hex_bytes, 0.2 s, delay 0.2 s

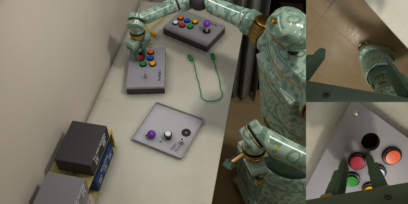R -168 1358 1484, 0 100 0, 73 0 69, 33. L 206 1158 689, 0 100 0, -26 0 97, 110. Base. Camera 1426, -6 75 66, 100 8 0

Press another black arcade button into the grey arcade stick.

7F57FA72A800800800B11800800800800800800000800800800
